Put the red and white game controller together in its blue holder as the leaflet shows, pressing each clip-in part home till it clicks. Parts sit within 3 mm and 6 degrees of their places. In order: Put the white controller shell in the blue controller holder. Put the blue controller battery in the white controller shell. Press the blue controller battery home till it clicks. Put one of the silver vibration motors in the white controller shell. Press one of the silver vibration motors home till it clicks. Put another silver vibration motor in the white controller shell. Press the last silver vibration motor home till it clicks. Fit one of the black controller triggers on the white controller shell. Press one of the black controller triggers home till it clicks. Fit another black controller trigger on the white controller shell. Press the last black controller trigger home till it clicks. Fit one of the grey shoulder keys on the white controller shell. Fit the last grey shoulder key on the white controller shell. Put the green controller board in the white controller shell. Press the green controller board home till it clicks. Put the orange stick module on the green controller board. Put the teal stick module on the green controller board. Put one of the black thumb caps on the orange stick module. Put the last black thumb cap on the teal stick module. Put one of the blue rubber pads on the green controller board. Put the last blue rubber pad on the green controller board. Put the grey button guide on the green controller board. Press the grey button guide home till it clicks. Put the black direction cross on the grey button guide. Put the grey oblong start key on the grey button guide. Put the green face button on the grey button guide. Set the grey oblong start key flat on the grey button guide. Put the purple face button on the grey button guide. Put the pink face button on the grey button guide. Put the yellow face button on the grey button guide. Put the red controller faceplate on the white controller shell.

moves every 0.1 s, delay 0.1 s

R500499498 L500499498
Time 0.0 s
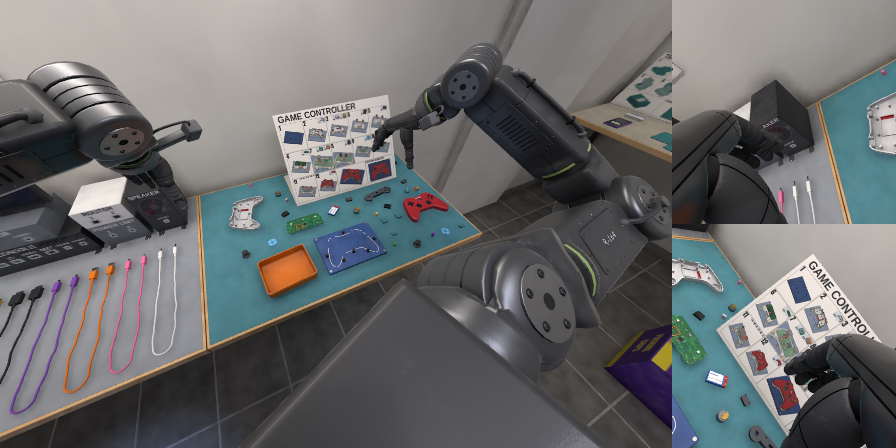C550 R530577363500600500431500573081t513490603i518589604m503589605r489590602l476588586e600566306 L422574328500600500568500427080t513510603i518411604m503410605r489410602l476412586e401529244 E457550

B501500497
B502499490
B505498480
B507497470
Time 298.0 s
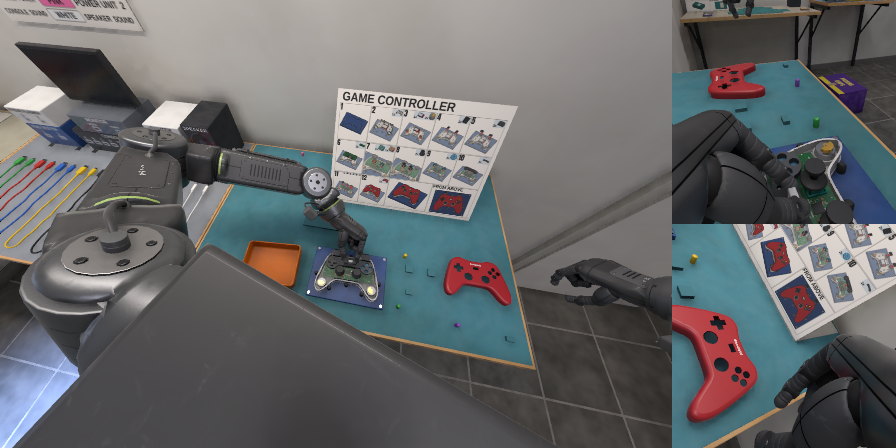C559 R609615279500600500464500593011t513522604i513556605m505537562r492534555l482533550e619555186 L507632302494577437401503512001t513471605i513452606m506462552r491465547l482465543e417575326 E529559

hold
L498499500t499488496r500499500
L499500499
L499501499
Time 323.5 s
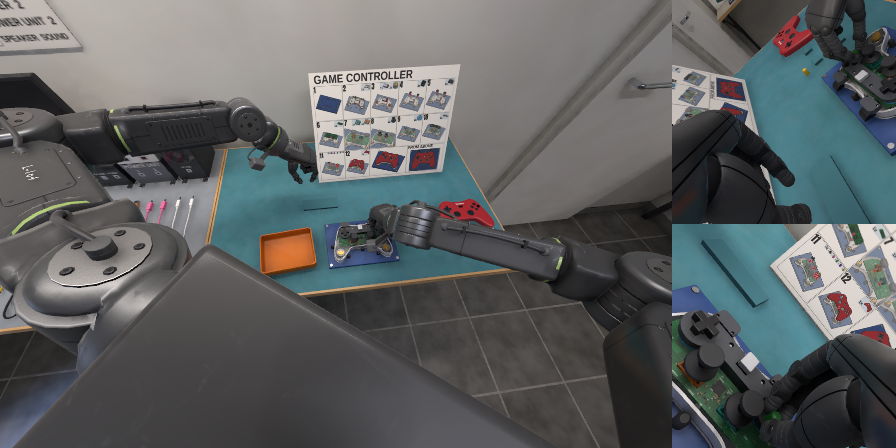C559 R525633323505600502471499596003t513530605i520546605m506545605r492534553l482533548e596576265 L478615351500600500402500480008t513475604i513446606m506464562r492466556l482467549e394556309 E529559

hold
Lt500504501i500495501
Lt500514502i499484502
Lt500526501i500473500
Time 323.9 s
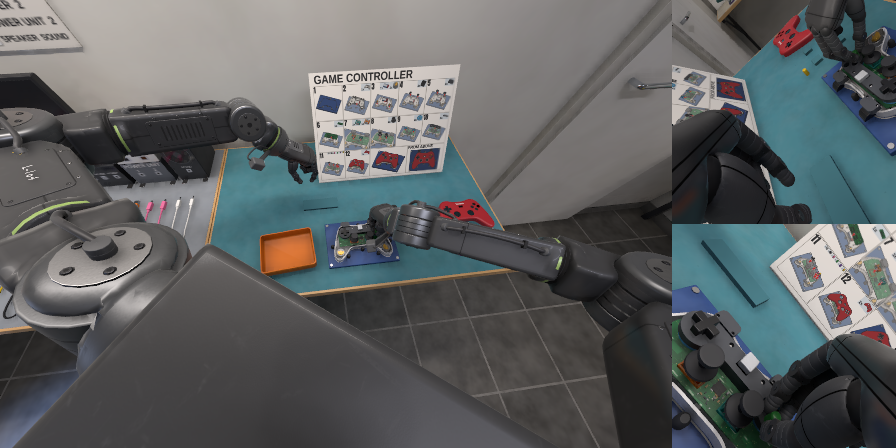C559 R525633323505600502471499596003t513530605i520546605m506545605r492534553l482533548e596576265 L478615351500600500402500480011t513477605i513443606m506464562r492466556l482467549e394556309 E529559

Lt500530498i500472497
Lt500522497i501481496
Lt500512497
hold
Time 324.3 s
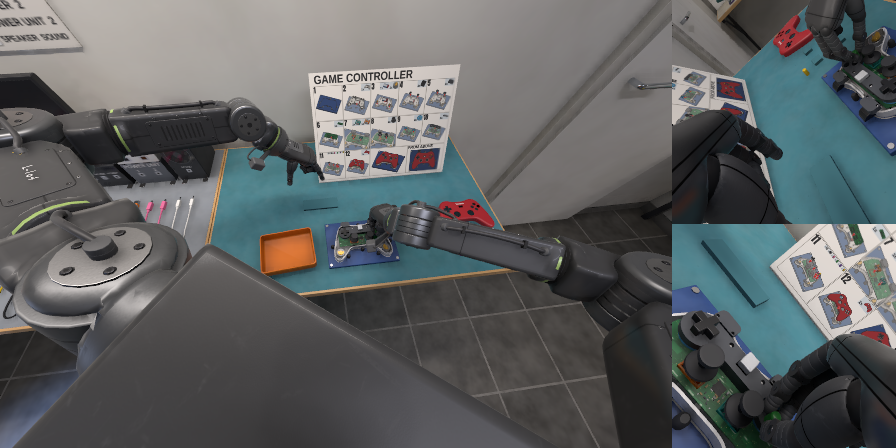C559 R525633323505600502471499596003t513530605i520546605m506545605r492534553l482533548e596576265 L478615351500600500402500480057t513508604i513413604m506464562r492466556l482467549e394556309 E529559

Li500499500
hold
R501500498
Rt501503499 Lt500496501i500501500
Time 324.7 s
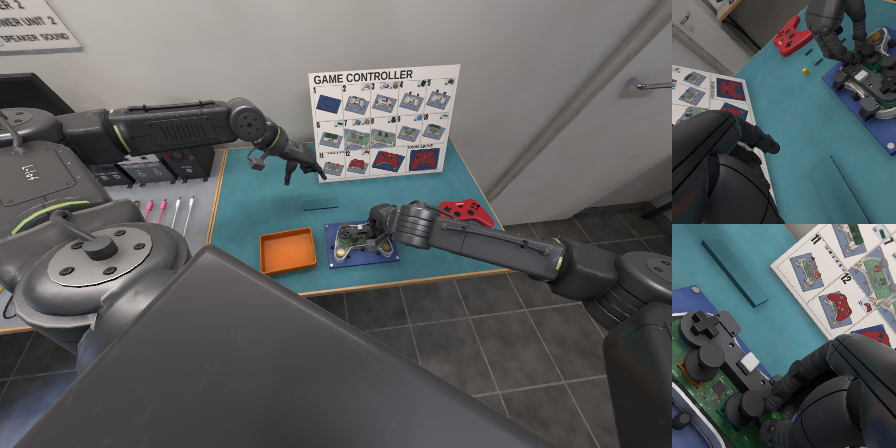C559 R525633323505600502471499596003t513530605i520546605m506545605r492534553l482533548e596576265 L478615351500600500402500480061t513510603i513411604m506464562r492466556l482467549e394556309 E529559

Rt500501500m500499500 Lt500490500i499506502
Rt500499500i500500499m500501500 Lt500487495i499511497
Ri500501500 Lt500486488i500515490
Rt500498500i500502500m500502500 Lt500489487i500512487
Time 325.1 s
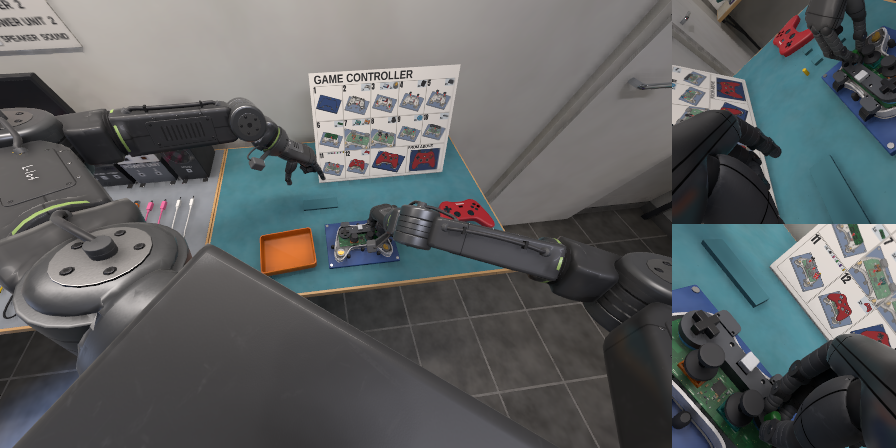C559 R525633323505600502471499596004t513530605i520547605m506546606r492534553l482533548e597576265 L478615351500600500402500480043t513499601i512421604m506464562r492466556l482467549e394556309 E529559

Rm500502500 Lt501489491i501509489
Lt501488496i501510495
Ri500502501 Li501511499
Lt501494500
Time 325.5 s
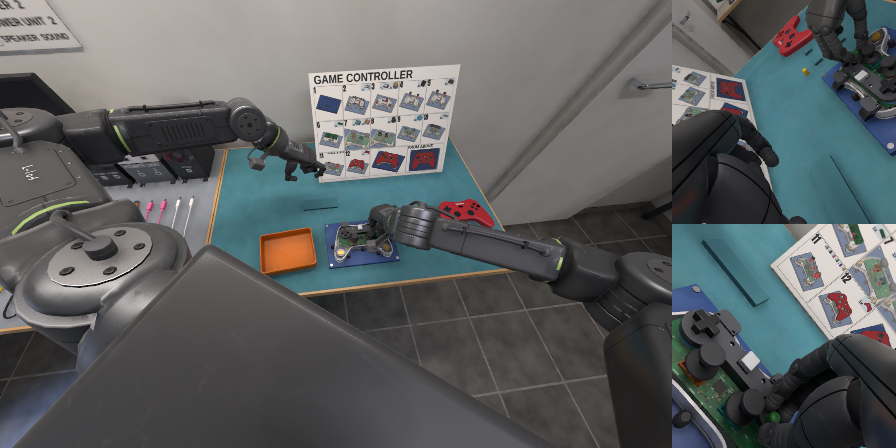C559 R525633323505600502471499596007t513528605i520548605m506548605r492534553l482533548e597576265 L478615351500600500402500480022t513484590i513436591m506464562r492466556l482467549e394556309 E529559

Rt500501500 Li501505500
Ri500499500 Li500503500
Li500502500
Lt500498500
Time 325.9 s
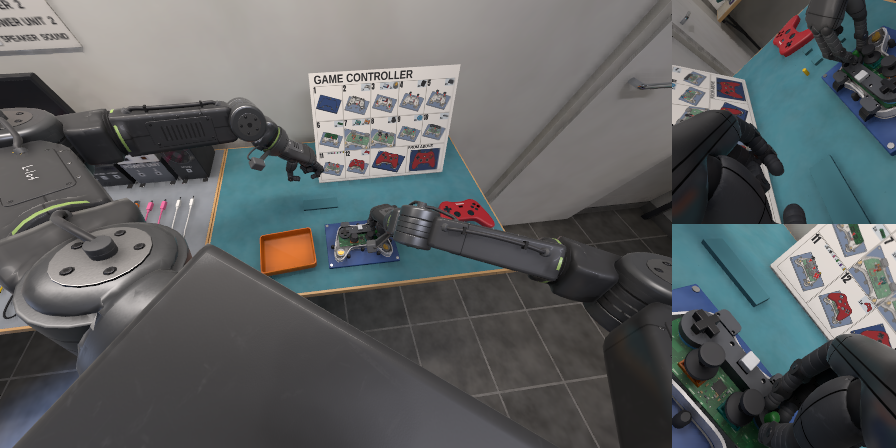C559 R525633323505600502471499596007t513529605i520549605m506548605r492534553l482533548e597576265 L478615351500600500402500480014t514480591i514442592m506464562r492466556l482467549e394556309 E529559

Lt500500499i501503499r500500499
Lt500501500i500500499r500501500
R500499499 L503499497498500500500t500499500i500499500
L506500495495500499500
R500498499 L513501491489501498500i500500501
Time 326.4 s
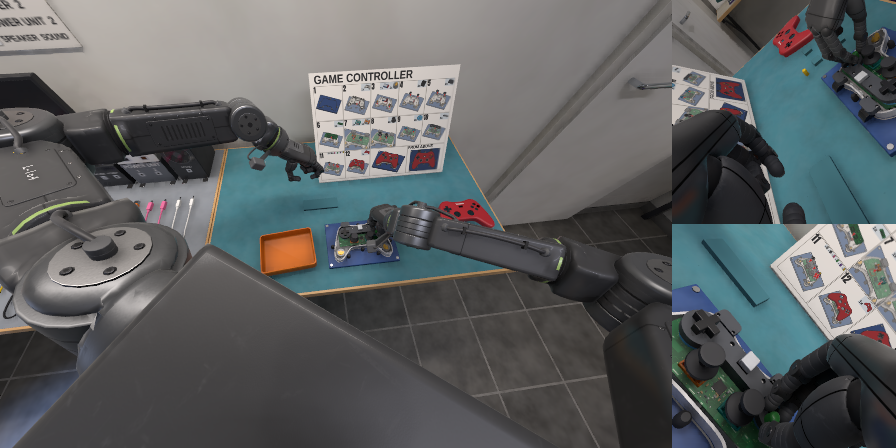C559 R525633323505600502471499596006t513529605i520548605m506548605r492534553l482533548e597576265 L479615351500600497402500480012t514479591i514443591m506464562r492467556l482467549e395557310 E529559

Ri500501500m500502500r500500501l500500501 L521502487482501496500r500499500
R501496499 L527503483476502495500
R501493499r500500502l500500502 L532504481472502495500
R503487499 L534504479470502495500
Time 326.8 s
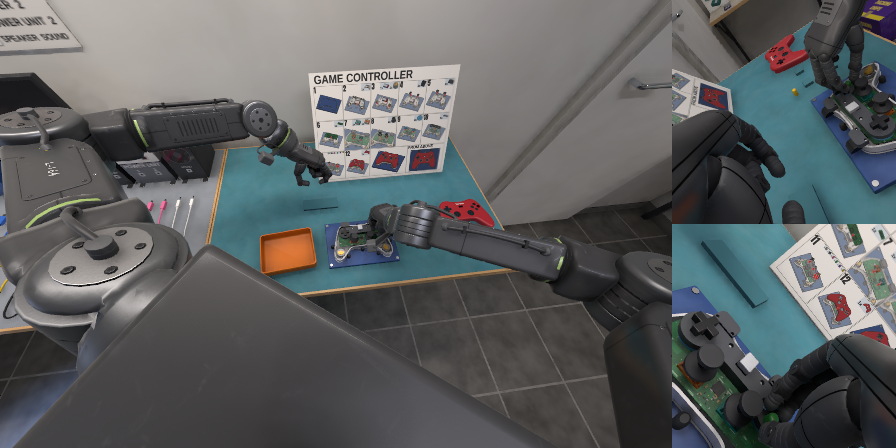C559 R525632323505600502471499596008t513529605i520549605m506549605r492534554l482533549e597575265 L487616345505596474402500482012t514478591i514444592m506464562r492466556l482467549e400560315 E529559

R506480498500499501500 L535505478469502495500
R518479498499497502500 L535505478469502494500
R532484498499495503500 L535506478468502495500
R539493499498494503500 L535506478468501495500e535524518
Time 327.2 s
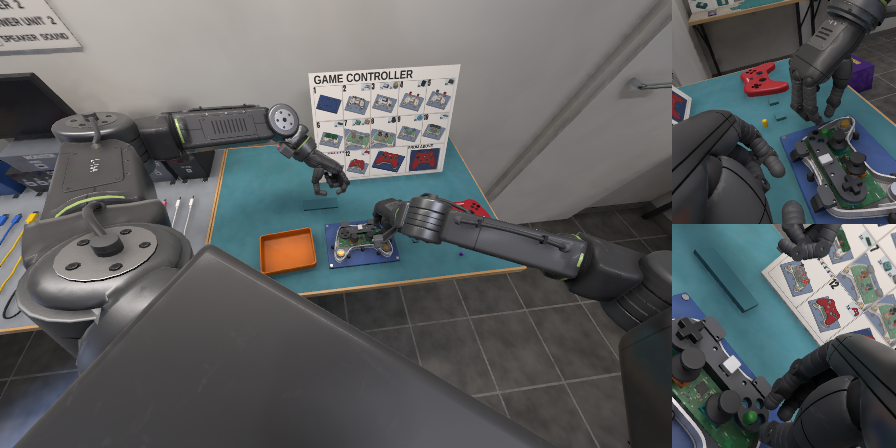C559 R530626323503600502468499595008t513529605i520549605m506550605r492534555l482533550e601571262 L498618337509580441401500485012t514478591i514444592m506464562r492466556l482467549e410567323 E529559

R538503498498494503500 L535508478469501495500e535524515
R529509499499495502500 L534512478470501495500
R517511499 L531519479472501496500
R508509499500498501500 L525525482477501497500
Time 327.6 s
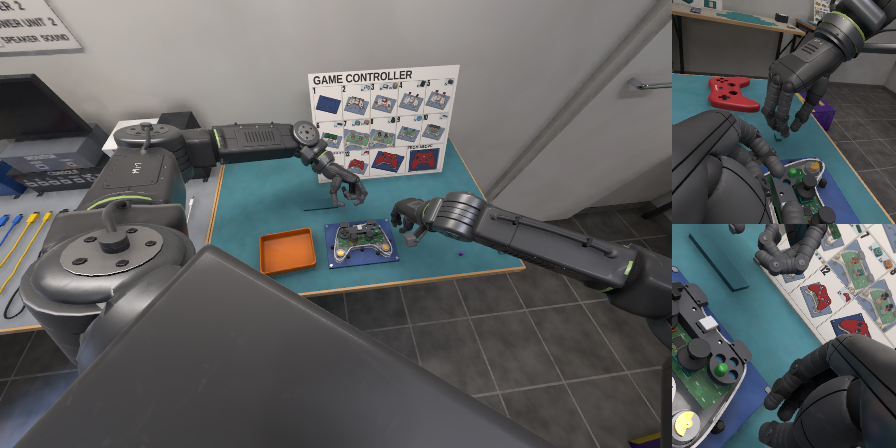C559 R540629323501600500463500593008t513529605i520549605m506550605r492534555l482533550e607570255 L509621330511555417401500487012t514478591i514444592m506464562r492466556l482467549e421576327 E529559

L518529487484501498500
R501502498 L511527491490500498500
L506521495495500499500
L502513497
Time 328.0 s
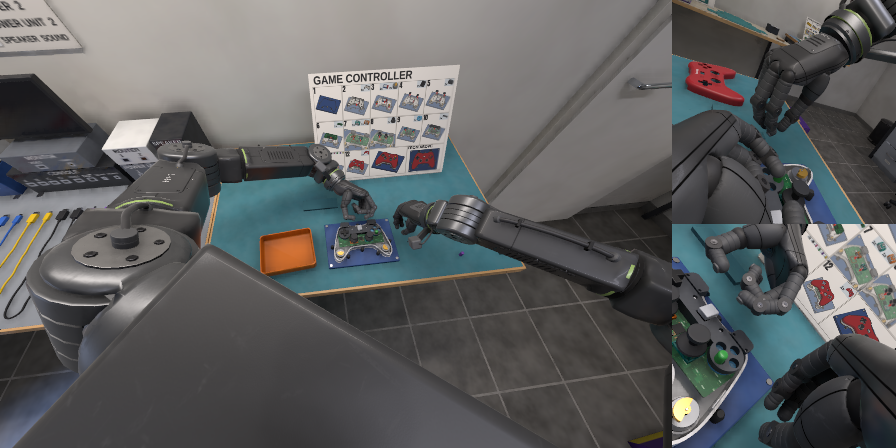C559 R541630323500600500462500592008t513529605i520549605m506550605r492534555l482533550e607571254 L514629327511541409401500488012t514478591i514444592m506464562r492466556l482467549e429584327 E529559

hold
hold
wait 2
L500502498
L500505498500499500500
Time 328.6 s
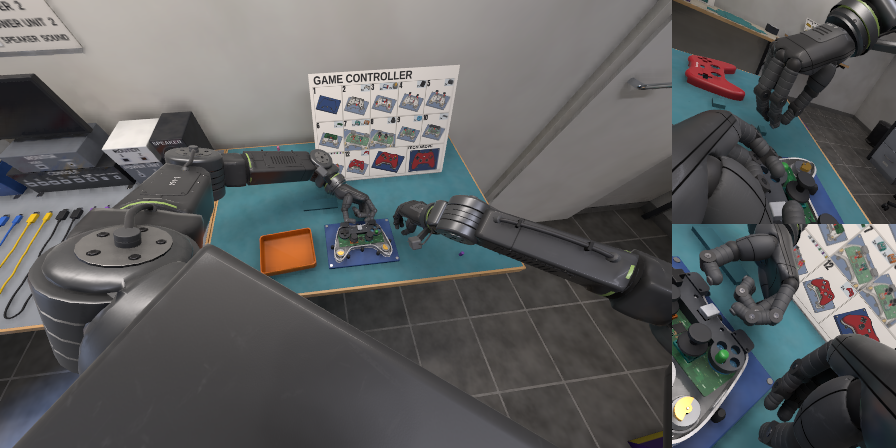C559 R541630323500600500462500593008t513529605i520549605m506550605r492534555l482533550e607571254 L514631327511540409401500487012t514478591i514444592m506464562r492466556l482467549e430585326 E529559

L500508498
L500508498500498500500
L500508498
L500507498
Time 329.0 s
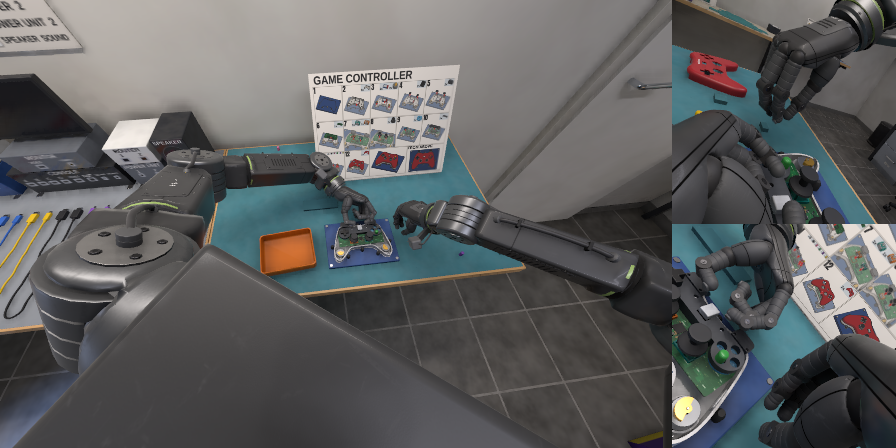C559 R541630323500600500462500593008t513529605i520549605m506550605r492534555l482533550e607571254 L514634326513540409401500486012t514478591i514444592m506464562r492466556l482467549e430587326 E529559

L500505499
L500504499
hold
hold
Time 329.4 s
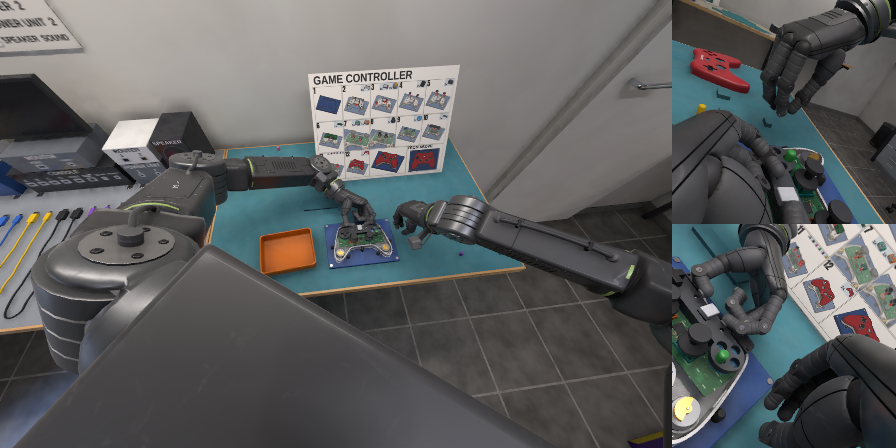C559 R541630323500600500462500593008t513529605i520549605m506550605r492534555l482533550e607571254 L514636326513540409401500486012t514478591i514444592m506464562r492466556l482467549e430588326 E529559

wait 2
L500500498m499500501
L500501498500501499500
hold
L500501498m500499500
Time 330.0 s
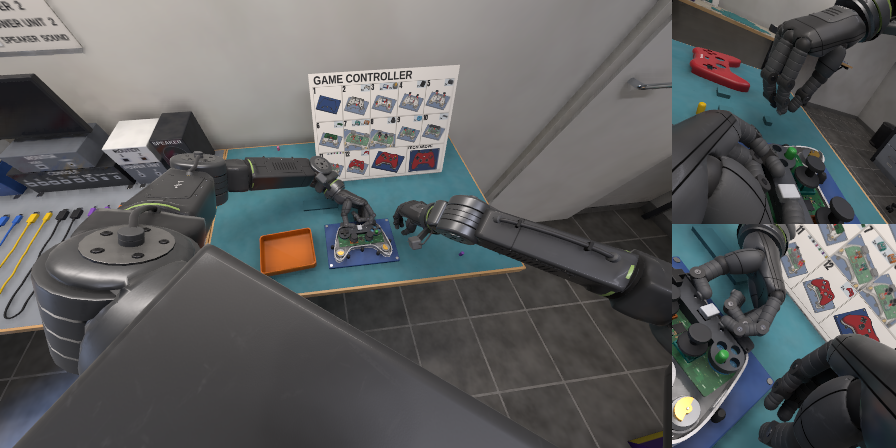C559 R541630323500600500462500593008t513529605i520549605m506550605r492534555l482533550e607571254 L514636326513540409401501486011t514478591i514444592m505464563r492466556l482467549e431588325 E529559

hold
L501501498
hold
L500499499
hold
Lm501500501
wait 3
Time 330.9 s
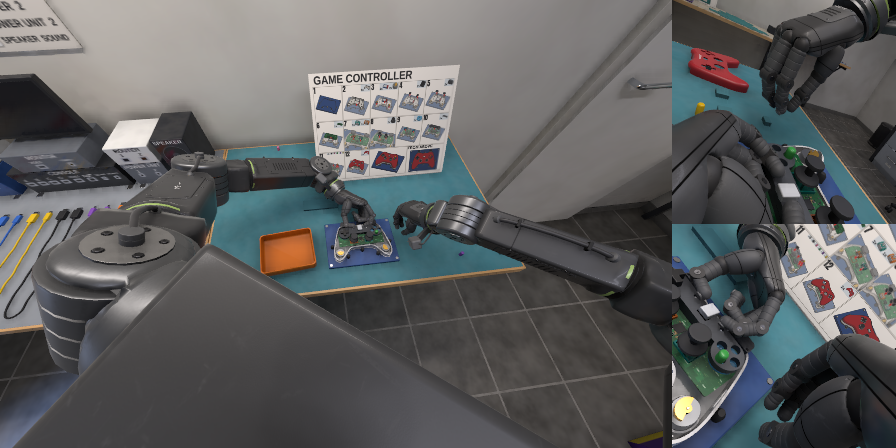C559 R541630323500600500462500593008t513529605i520549605m506550605r492534555l482533550e607571254 L514636326513540409401501487012t514478591i514444592m506463563r492466556l482467549e431588326 E529559

Li500501500l501501501
Lt500495500i500505500
hold
Li501506500
Li501506500
Lt500499500i501506500
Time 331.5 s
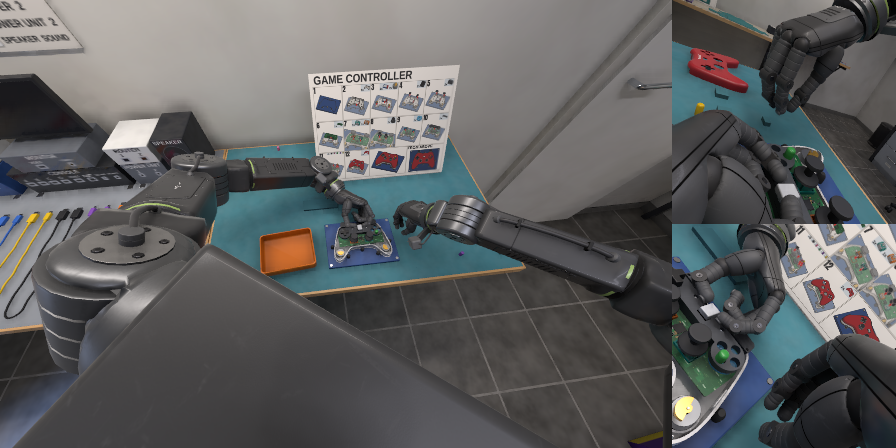C559 R541630323500600500462500593008t513529605i520549605m506550605r492534555l482533550e607571254 L514636326513540409401501487004t514473591i515449592m506463563r492466556l482468550e431588326 E529559

Lt500498500i500506500
Lt500500499i500502498m500500499r500500499l500500499
Lt500499498i500502497m500500497r500500497l500500498
hold
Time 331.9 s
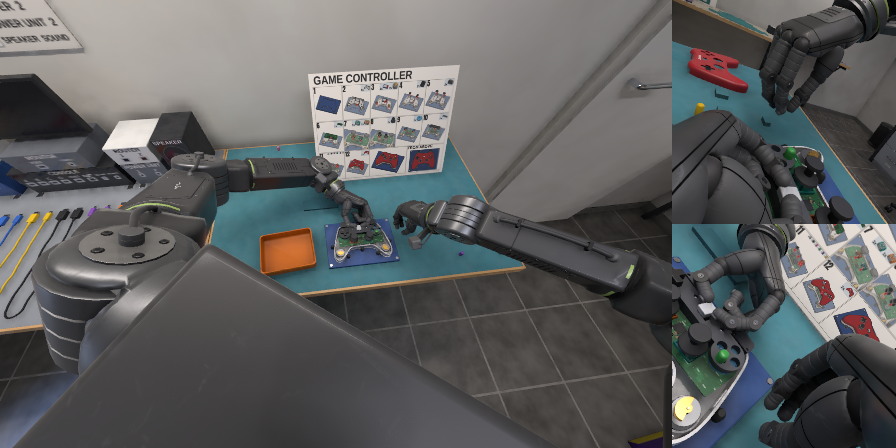C559 R541630323500600500462500593008t513529605i520549605m506550605r492534555l482533550e607571254 L514636326513540409401501487003t514474590i515453592m506463562r492466555l482468549e431588326 E529559

Lt501495499i501504499m500500497l501500498
L500500498m500500497r500500498l501500498
Lr500500498
Lm500500497r500500498l500500498
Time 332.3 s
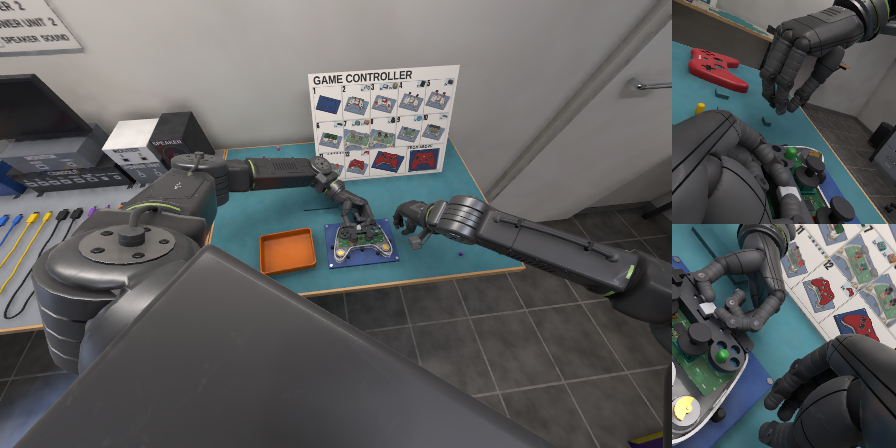C559 R541630323500600500462500593008t513529605i520549605m506550605r492534555l482533550e607571254 L514636326513540409401501487002t515473591i516453592m505463559r492466552l483467547e431588325 E529559

Lt500496498i500505498r500499498l500499499
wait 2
Lm500500499l500499499
L500499499
L500498499
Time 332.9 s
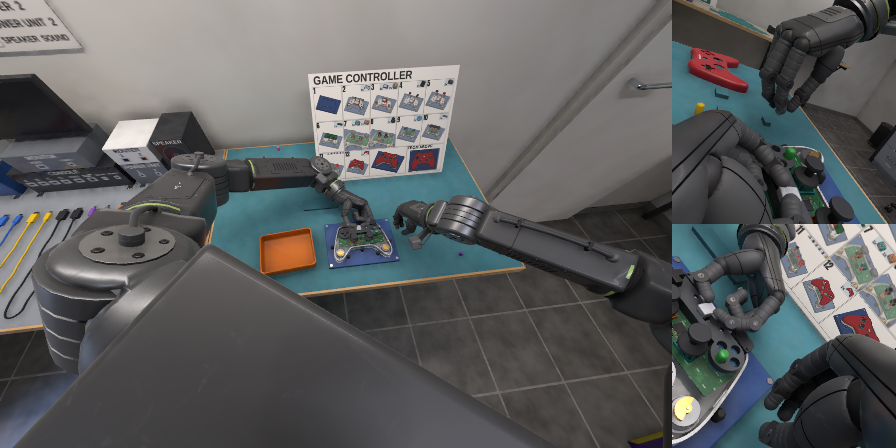C559 R541630323500600500462500593008t513529605i520549605m506550605r492534555l482533550e607571254 L514636326513540409401501486003t515473591i515453593m505463556r492465550l482466545e431588325 E529559

L500496499
L500495499t500497499i501504498
L500494499m500500501l500500501
hold
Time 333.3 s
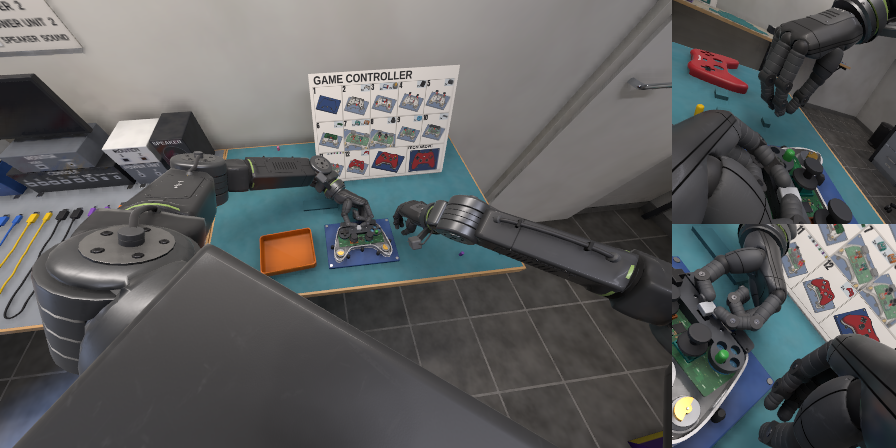C559 R541630323500600500462500593008t513529605i520549605m506550605r492534555l482533550e607571254 L514635326513540409401501486003t515473591i515453593m505463556r492465550l482466545e430588326 E529559

Lr500500501
hold
hold
L500498498504500501500
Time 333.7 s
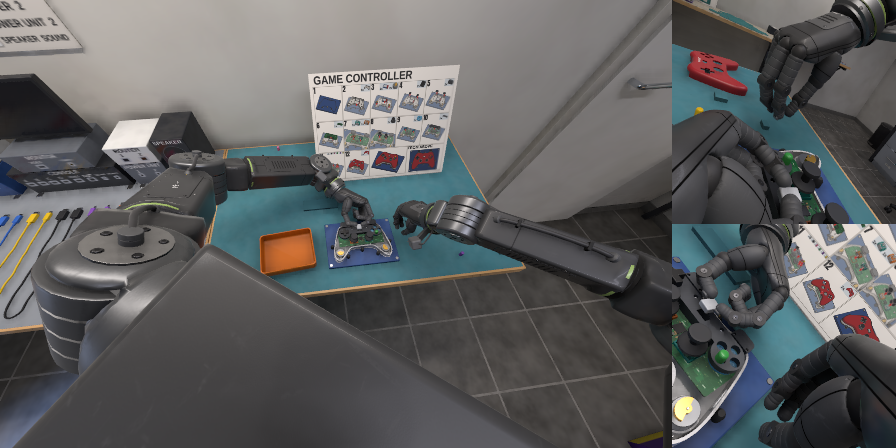C559 R541630323500600500462500593008t513529605i520549605m506550605r492534555l482533550e607571254 L514634326513540409401501486003t515473591i516453593m505463556r492465551l482466546e430588326 E529559

L500498498508500501500
L500497498512500501500
L501496498516499501500
L501496498519499501500
